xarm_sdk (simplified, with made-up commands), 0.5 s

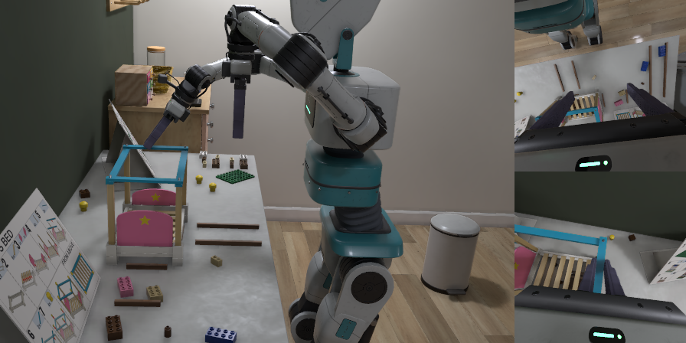R 612 -175 261, 57 2 -82, 5 -100 1, 19. L 340 152 418, 0 0 -100, 0 100 0, 128. Base. Camera 350 1504 772, -4 -94 -33, -100 3 6
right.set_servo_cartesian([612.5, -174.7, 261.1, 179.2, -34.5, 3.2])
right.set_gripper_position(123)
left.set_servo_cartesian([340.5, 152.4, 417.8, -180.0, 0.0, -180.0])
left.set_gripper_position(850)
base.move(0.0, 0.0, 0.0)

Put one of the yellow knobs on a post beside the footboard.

right.set_servo_cartesian([608.7, -175.0, 266.2, 179.2, -34.6, 3.2])
right.set_gripper_position(236)
